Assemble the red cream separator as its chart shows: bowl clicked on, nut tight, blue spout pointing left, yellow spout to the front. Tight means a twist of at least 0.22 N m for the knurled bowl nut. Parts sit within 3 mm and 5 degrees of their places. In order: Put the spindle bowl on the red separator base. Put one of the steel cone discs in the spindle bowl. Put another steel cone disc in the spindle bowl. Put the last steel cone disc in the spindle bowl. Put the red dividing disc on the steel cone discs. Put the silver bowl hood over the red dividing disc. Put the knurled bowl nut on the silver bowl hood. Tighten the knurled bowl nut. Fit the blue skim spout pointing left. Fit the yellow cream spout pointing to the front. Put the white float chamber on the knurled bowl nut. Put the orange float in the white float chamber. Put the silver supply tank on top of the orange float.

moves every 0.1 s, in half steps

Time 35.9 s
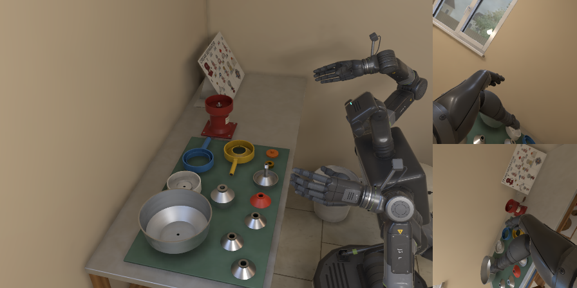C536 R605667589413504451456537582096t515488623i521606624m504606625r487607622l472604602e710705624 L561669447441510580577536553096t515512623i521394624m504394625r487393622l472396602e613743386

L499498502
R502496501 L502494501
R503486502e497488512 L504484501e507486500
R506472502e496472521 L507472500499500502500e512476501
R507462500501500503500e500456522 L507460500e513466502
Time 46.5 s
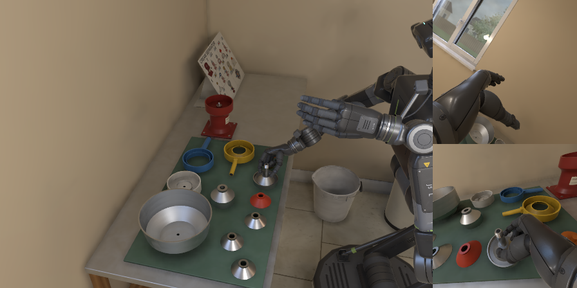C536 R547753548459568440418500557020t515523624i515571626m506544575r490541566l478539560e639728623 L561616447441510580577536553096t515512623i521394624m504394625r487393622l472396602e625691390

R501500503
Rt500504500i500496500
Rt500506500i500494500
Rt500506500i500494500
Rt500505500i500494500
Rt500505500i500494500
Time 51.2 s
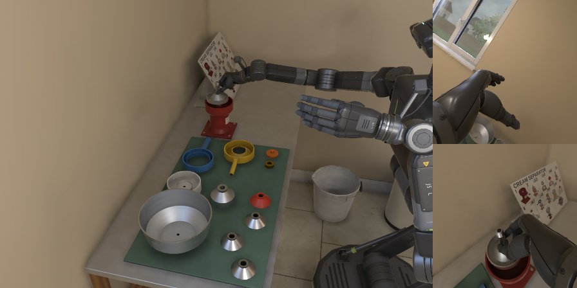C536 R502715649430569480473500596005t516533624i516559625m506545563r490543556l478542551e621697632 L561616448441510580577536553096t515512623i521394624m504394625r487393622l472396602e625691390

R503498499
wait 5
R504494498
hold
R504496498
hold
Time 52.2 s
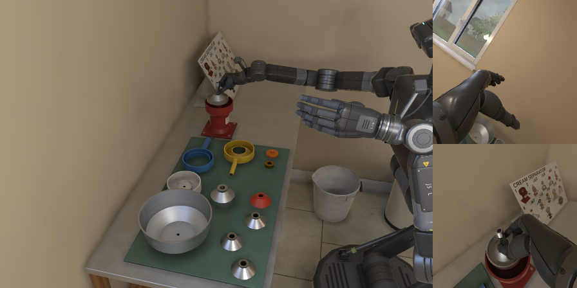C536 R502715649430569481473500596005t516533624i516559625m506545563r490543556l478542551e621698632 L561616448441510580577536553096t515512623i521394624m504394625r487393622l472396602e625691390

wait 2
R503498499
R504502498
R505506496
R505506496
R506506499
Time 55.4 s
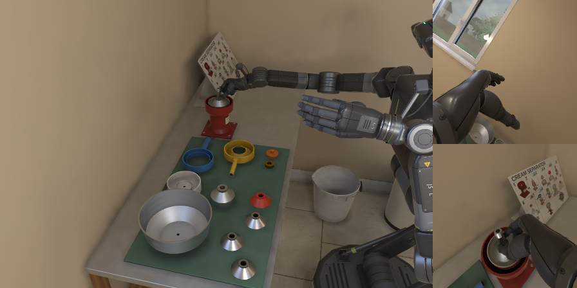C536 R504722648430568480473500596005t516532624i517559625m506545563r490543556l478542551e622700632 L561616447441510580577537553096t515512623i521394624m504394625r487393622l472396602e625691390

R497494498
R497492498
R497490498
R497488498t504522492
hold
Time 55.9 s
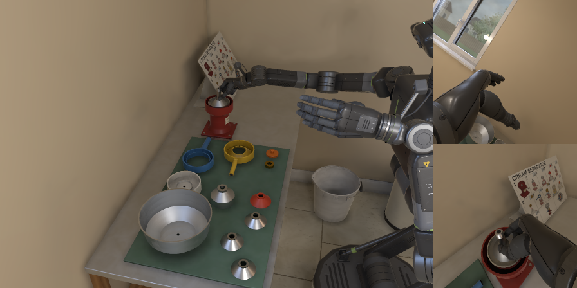C536 R503721648432570481474501596005t515532624i517558625m506545563r490543556l478542551e621700631 L561616448441510580577536553096t515512623i521394624m504394625r487393622l472396602e625691390

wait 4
R503496499500500500500
hold
hold
hold
R503496499
hold
hold
hold
Rt503516495i502485495
Rt501505499i500496499
Rt500499500i500501500
Rt500499500
Rt500498500i500501500
Rt500498500i500502500
Rt500494500i499507500m500500502r500499502l500499501
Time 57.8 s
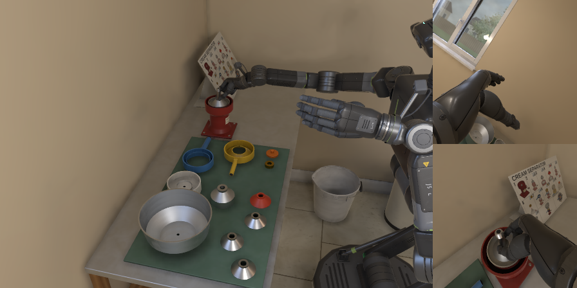C536 R504721648432570481474501596009t516529625i517561626m506545563r490543556l478542551e622700632 L561616448441510580577536553096t515512623i521394624m504394625r487393622l472396602e625691390

Rt500492500i499510500m500498504r500498504l500498504
Rt500494500m500499508l501497504
Ri499505500m500498508r500499506l501499505
Rm500500506
Rm500500504r500500504l500500503
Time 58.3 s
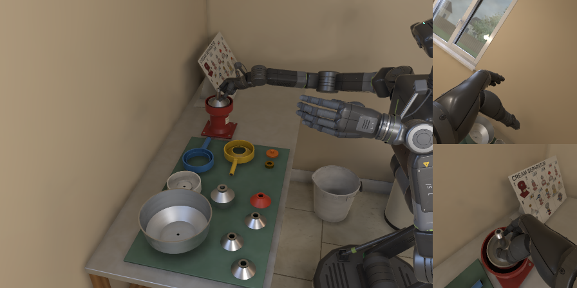C536 R504721648432570481474501596020t515522625i515572626m506543572r490541562l478540556e622700632 L561616448441510580577536553096t515512623i521394624m504394625r487393622l472396602e625691390

Rr500499503
Rr500500502l500500502
Rm500500501r500500502
hold
Rl501500501
hold
R503486499
R507466500
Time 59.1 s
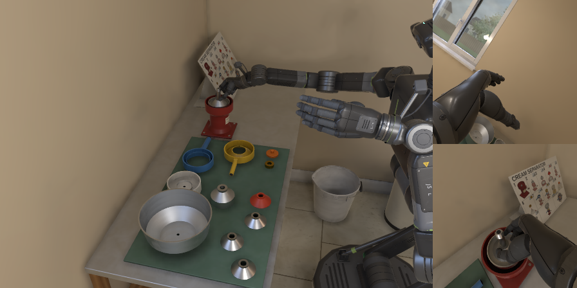C536 R504720648432570481474501596021t515522625i515572626m506543574r490540566l479539560e622700632 L561616448441510580577536553096t515512623i521394624m504394625r487393622l472396602e625691390

R516444501
R531432501
R547424498499498502500
R562418493
R575420485500496500500e555472544
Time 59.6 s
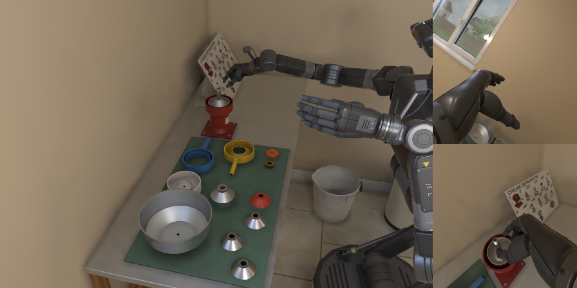C536 R514702647431570480473501596021t515522625i515572626m506543574r490541566l479539560e628695638 L561616448441510580577536553096t515512623i521394624m504394625r487393622l472396602e625691390

R583426476500490500500
R586438464500486500500
R586452449500482500500
R577472431500480500500
R564492415498480499500
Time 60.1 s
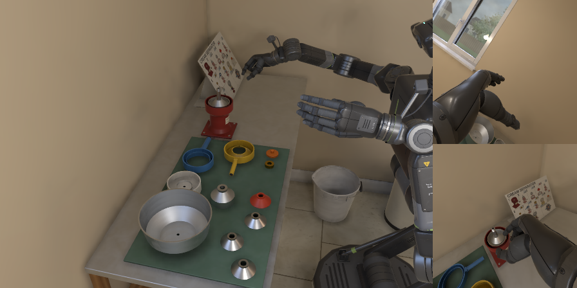C536 R535690634434569472461500592021t515522625i515572626m506543574r490541566l479539560e644689648 L561616448441510580577537553096t515512623i521394624m504394625r487393622l472396602e625691390

R538514403498480499500
R513532401498478499500e499510497
R489546401498478499500e479522488
R474550406499478502500
R464552409499480502500
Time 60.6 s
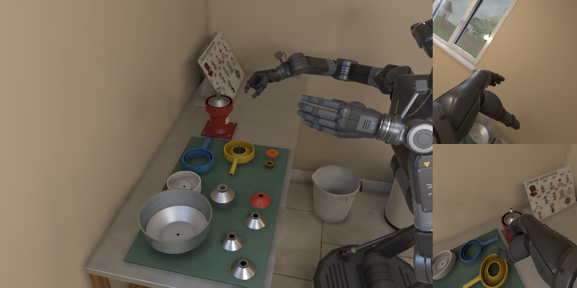C536 R535699609440569460445500583021t515522625i515572626m506543574r490541566l479539560e643693646 L561616448441510580577536553096t515512623i521394624m504394625r487393622l472396602e625691390

R458554412500480500500
R452556413500480500500
R449554418499482502500
R450554419499484502500
R450554419499484502500e453530452
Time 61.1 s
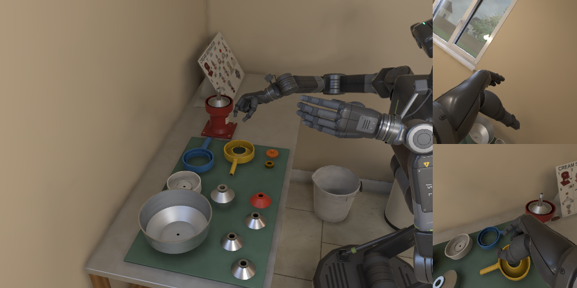C536 R523714586447569450432501573021t515522625i515572626m506543574r490541566l479539560e630704635 L561616447441510580577536553096t515512623i521394624m504394625r487393622l472396602e625691390

R454554417500488500500
R458552415500494500500
R470550415500498500500
R483544417
R498534431e480524458
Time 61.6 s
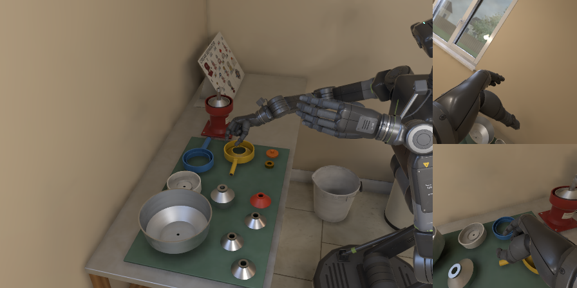C536 R514727564450569448428501570021t515522625i515572626m506543574r490541566l479539560e619713620 L561617447441510580577536553096t515512623i521394624m504394625r487393622l472396602e625691390

R507528447499500502500
R510518466
hold
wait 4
R501498503
hold
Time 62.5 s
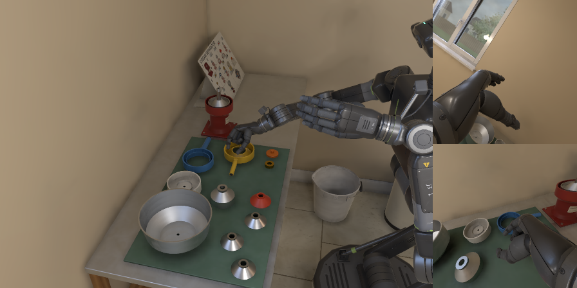C536 R515730558449568447428501570021t515522625i515572626m506543574r490541566l479539560e617716616 L561617447441510580577536553096t515512623i521394624m504394625r487393622l472396602e625691390

R502500504
R502498504
hold
hold
B501500502
B510498512
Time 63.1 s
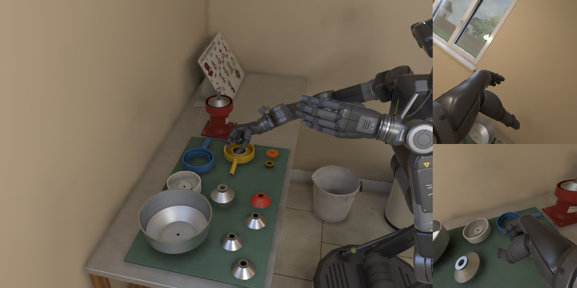C536 R515730558449568447428501570021t515522625i515572626m506543574r490541566l479539560e617716616 L561616447440510580577536553096t515512623i521394624m504394625r487393622l472396602e625691390

B524495530
R493504503 B537492546
B545491555
B545492555
B537493546
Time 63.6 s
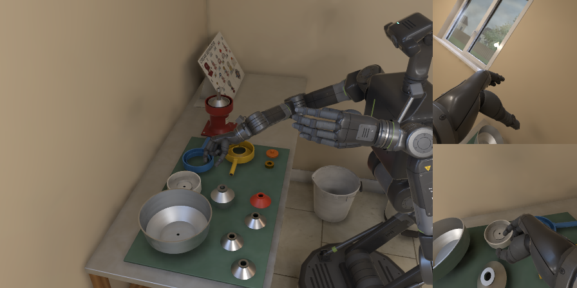C536 R491731537459568440418501557021t515522625i515572626m506543574r490541566l479539560e582716610 L553617435428510569567536565096t515512623i521394624m504394625r487393622l472396602e627691389

B524495529
B509498511
hold
hold
hold
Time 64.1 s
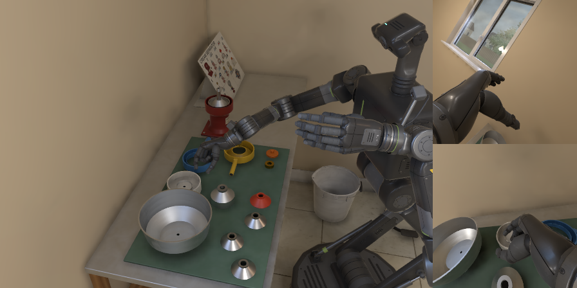C536 R486730529462568438415500552021t515522625i515572626m506543574r490541566l479539560e572716608 L555616430425510565563537568096t515512623i521394624m504394625r487393622l472396602e629691388

hold
hold
hold
hold
hold
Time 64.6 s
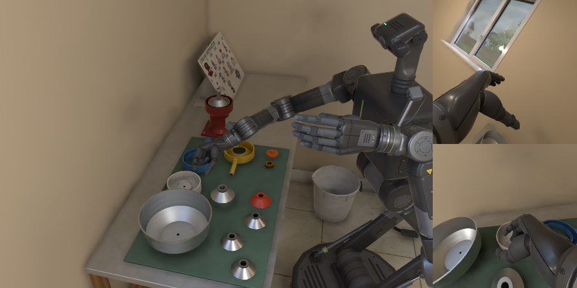C536 R485731529462568438415501552021t515522625i515572626m506543574r490541566l479539560e572716607 L553617430425510565564536568096t515512623i521394624m504394625r487393622l472396602e628691388

hold
R506500487t500499500
R513500470500498500500t500496500i500503500
R521498449501490498500
R528494437503484499500
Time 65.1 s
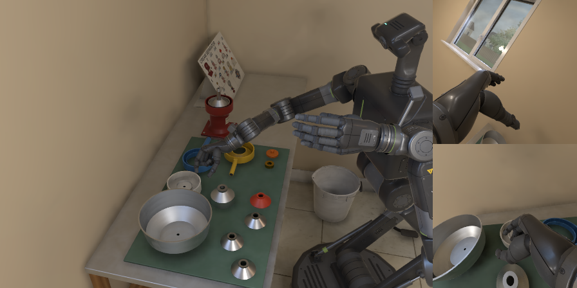C536 R487731523464569437413501550025t515519625i515574626m506543574r490541566l479539560e571717604 L553617430425510565564536568096t515512623i521394624m504394625r487393622l472396602e628691388

R535490422503478499500e482494466
R540488411504474498500
R545486407507470497500
R546488406507466497500
R545492407506464499500e480486458
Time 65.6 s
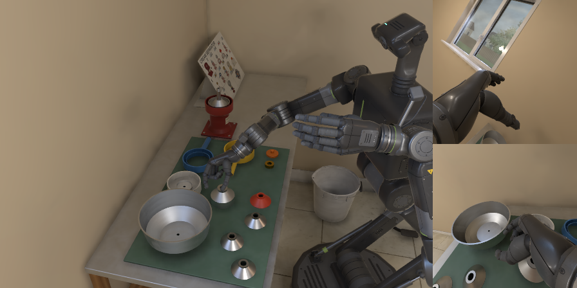C536 R498729500481572434404500528026t515518625i515575626m506543574r490541566l479539560e566715594 L553617430425510565564536568096t515512623i521394624m504394625r487393622l472396602e628691388

R545498407506464499500e479484455
R542508408506464499500e484486448
R539516406506464499500e487490443
R534524405506466502500e489492437
R530534407506468502500e494494433
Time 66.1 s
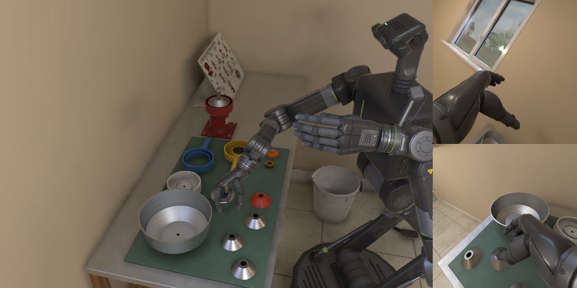C536 R509732475503576435400500496026t515518625i515575626m506543574r490541566l479539560e562712580 L553617430425510565564536568096t515512623i521394624m504394625r487393622l472396602e628691388

R527542412504470501500e498496431
R523550419504472501500e502496432
R518554433503478502500
R514548447502486501500
R509540465500494500500
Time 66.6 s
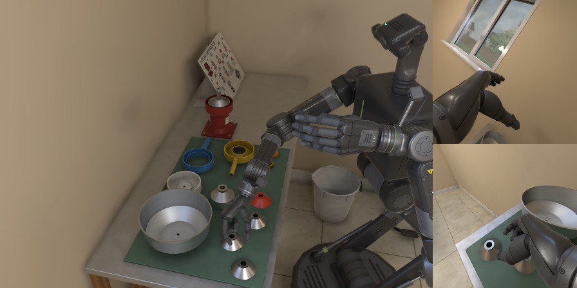C536 R514745455516579440403500474026t515518625i515575626m506543574r490541566l479539560e563712563 L553617430425510565564536568096t515512623i521394624m504394625r487393622l472396602e628691388

R507530478
R506516492
R504504498
hold
hold
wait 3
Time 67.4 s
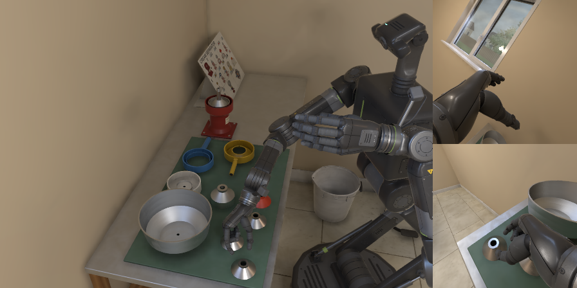C536 R515749452516579440403500474026t515518625i515575626m506543574r490541566l479539560e564713560 L553617430425510565564536568096t515512623i521394624m504394625r487393622l472396602e628691388

R505506489e497488486
R507514476e496480473
R508520469e498480467
R508524474e499484468
R507522483e502490475
